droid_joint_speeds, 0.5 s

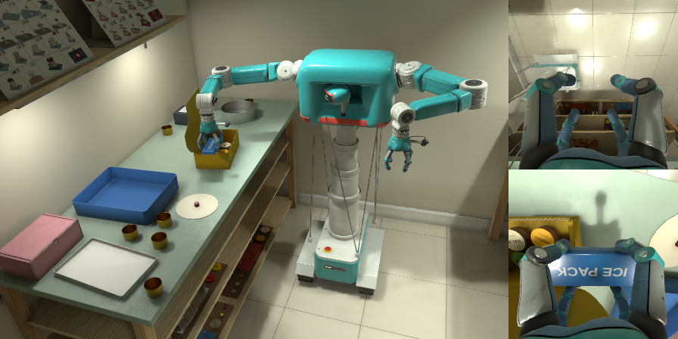R joints 27 86 -25 95 88 -90 49, 400 -543 152, 1 0 -100, 82 -57 1, 84, tips 0 -50 123, 48 0 123, 0 48 123, -46 0 123. L joints 75 67 -71 111 -88 86 104, 431 268 171, 0 0 -100, 72 69 0, 68, tips 0 41 123, 41 0 123, 0 -40 123, -40 0 123. Torso joints 459. Base. Camera 1971 308 1084, -79 -33 -52, -34 94 -8

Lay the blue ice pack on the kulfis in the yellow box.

[-0.02, 0.01, 0.01, 0.01, 0.01, 0.01, 0.00, 0.45, 0.000, 0.000, 0.000, 0.000, 0.000, 0.000, 0.000, -0.002, 0.000, 0.000, 0.000, 0.000, 0.00, 0.01, 0.00, 0.02, 0.00, 0.00, 0.01, 0.46, 0.000, 0.000, 0.000, 0.000, 0.000, 0.000, 0.000, 0.000, 0.000, 0.000, 0.000, 0.000, 0.000, -0.024, 0.000, 0.000]
